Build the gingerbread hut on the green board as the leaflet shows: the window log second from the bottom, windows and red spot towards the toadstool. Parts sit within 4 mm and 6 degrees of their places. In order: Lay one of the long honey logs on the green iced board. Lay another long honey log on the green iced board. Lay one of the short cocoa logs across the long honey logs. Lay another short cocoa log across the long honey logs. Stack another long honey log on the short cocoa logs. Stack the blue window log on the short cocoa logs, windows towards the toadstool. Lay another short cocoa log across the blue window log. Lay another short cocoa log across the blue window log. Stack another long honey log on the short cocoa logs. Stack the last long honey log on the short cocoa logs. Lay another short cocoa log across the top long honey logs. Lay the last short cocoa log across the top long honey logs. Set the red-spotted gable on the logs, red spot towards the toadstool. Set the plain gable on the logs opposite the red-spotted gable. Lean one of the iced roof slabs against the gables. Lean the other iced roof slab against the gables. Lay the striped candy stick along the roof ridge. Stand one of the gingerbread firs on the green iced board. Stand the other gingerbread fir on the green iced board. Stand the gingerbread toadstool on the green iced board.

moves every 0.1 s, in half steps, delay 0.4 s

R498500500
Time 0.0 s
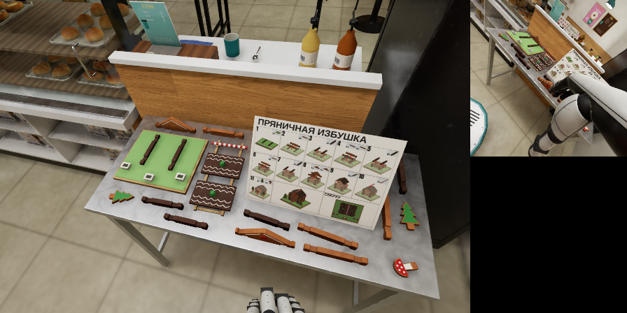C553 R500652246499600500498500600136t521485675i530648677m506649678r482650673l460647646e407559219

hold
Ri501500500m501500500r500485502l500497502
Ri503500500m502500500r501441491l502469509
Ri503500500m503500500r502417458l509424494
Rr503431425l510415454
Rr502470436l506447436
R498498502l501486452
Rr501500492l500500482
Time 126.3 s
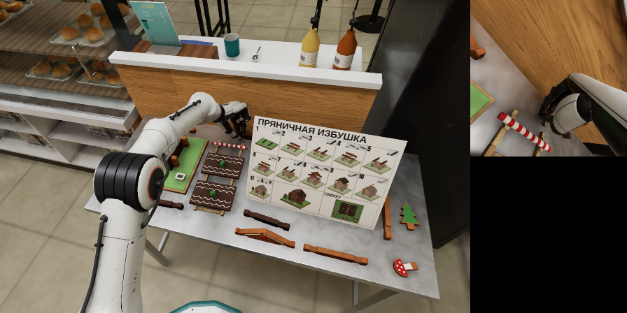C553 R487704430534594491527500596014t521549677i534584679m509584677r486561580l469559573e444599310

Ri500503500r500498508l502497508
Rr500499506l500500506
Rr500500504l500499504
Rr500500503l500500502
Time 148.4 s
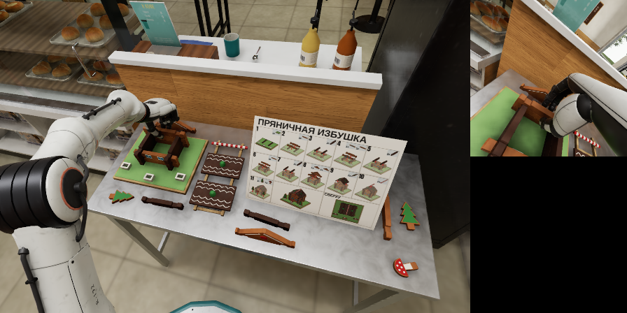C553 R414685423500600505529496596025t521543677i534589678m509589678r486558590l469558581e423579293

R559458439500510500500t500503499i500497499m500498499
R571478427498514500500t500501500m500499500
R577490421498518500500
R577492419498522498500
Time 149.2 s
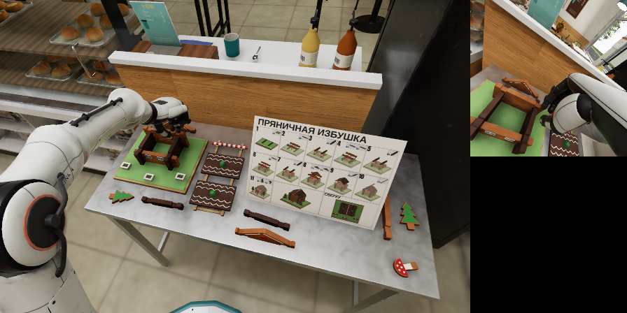C553 R431671405500600506540494591013t522549677i534583678m509584678r486557594l469556584e428567276

R589500431498524498500
R591502435496524498500
R591504439496522498500
R593504439498522498500
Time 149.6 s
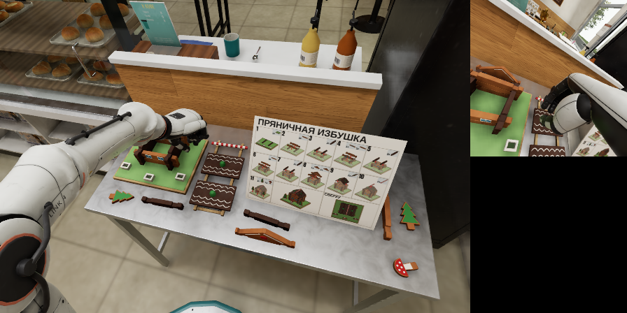C553 R449670389501600507555494583013t522549677i534583678m509584678r486557594l469556584e431562263

R595504441500524498500
R595504445498522498500
R599508445498522496500
R599508447498524496500
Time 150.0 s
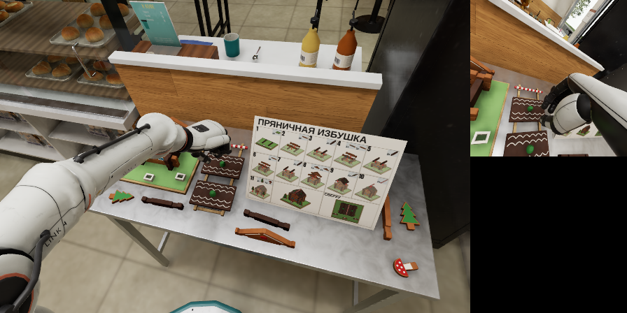C553 R469671375502600505568494573013t522549677i534583678m509584678r486557594l469556584e433560255

R595508451498524498500
R597508451500524498500
R597508453500522496500
R599508453498522496500
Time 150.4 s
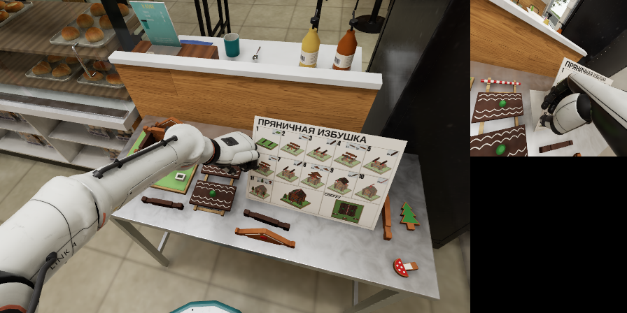C553 R490672364504600505579494561013t522549677i534583678m509584678r486557594l469556584e435559251

R599508455498522496500
R599508455500524496500
R601510455500524496500
R599510457500522496500
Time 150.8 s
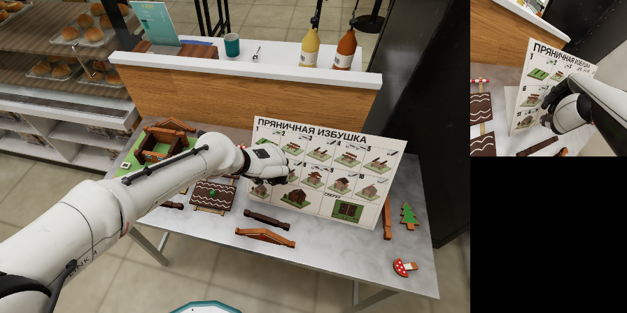C553 R511674353505600504589494546013t522549677i534583678m509584678r486557594l469556584e439560252

R599512457500522496500
R601512459500524496500
R601512461500524496500
R601512461500524496500
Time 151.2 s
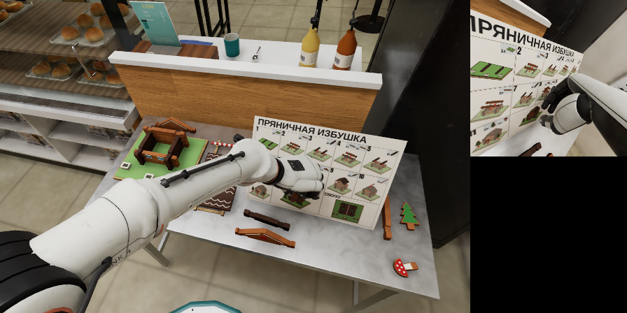C553 R533676344506600503595493531013t522549677i534583678m509584678r486557594l469556584e445561255

R599514463500522496500
R600514465500522496500
R602516469500522496500
R606520471500520496500
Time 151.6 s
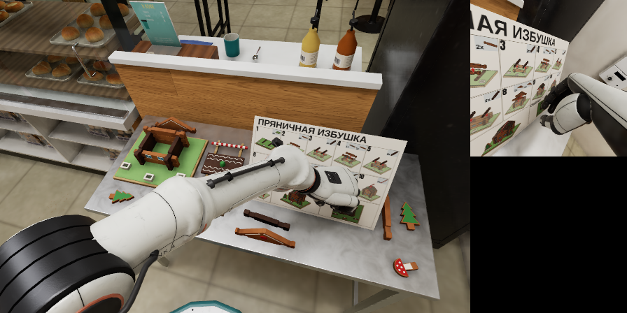C553 R555679335507600502599493514013t522549677i534583678m509584678r486557594l469556584e454564260

R604522473500516496500
R600522475500512496500
R588526479
R572530483
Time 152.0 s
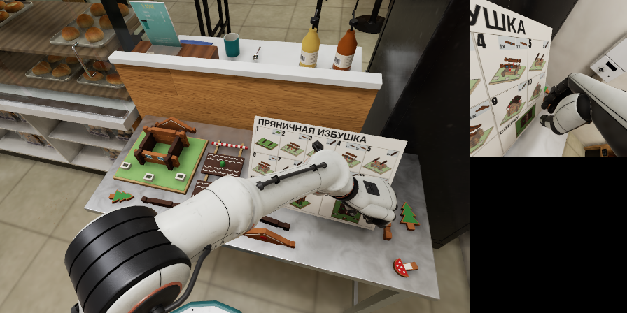C553 R577683328507600501600493498013t522549677i534583678m509584678r486557594l469556584e466571265

R550530487
R530528494500500496500
R514526496
R504522500
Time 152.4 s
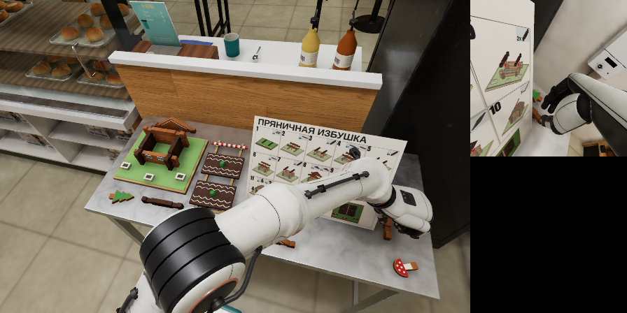C553 R598689323507600500599493491013t522549677i534583678m509584678r486557594l469556584e480581269

R500514500
hold
hold
hold
